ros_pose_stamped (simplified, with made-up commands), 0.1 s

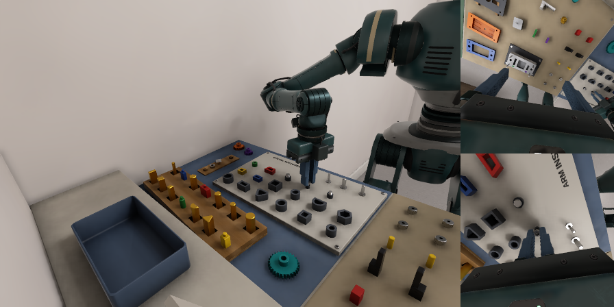R 378 -286 40, 1 0 -100, -86 52 -1, 12. L 523 98 271, 0 0 -100, 0 -100 0, 110. Base. Camera 959 -111 420, -72 -53 -44, -56 83 -8
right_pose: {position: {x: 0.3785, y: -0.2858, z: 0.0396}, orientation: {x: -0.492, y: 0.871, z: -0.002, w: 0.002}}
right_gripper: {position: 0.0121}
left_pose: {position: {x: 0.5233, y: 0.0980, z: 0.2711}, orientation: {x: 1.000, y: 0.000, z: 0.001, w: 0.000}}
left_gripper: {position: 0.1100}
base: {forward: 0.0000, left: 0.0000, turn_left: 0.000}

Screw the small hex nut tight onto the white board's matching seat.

right_pose: {position: {x: 0.3785, y: -0.2858, z: 0.0386}, orientation: {x: -0.259, y: 0.966, z: 0.001, w: 0.004}}
right_gripper: {position: 0.0064}
left_pose: {position: {x: 0.5234, y: 0.0980, z: 0.2706}, orientation: {x: 1.000, y: 0.000, z: 0.000, w: 0.000}}
base: {forward: -0.0002, left: 0.0000, turn_left: 0.000}
